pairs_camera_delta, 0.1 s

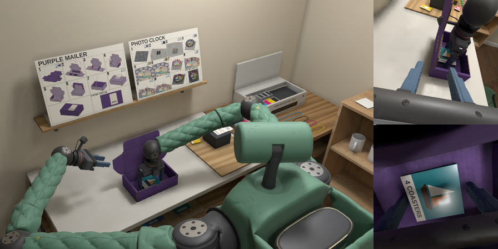R -176 280 1867, -9 79 60, 81 -29 50, 107. L -373 168 1726, 70 17 70, 58 43 -69, 45. Base. Camera 1285, 4 -83 -55

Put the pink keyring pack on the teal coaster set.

R: position x=+3 y=-25 z=-14 rotation rx=+0.0 ry=+0.0 rz=+0.1 | L: position x=+0 y=+0 z=+0 | base forward=+0 left=+0 turn_left=+0.0
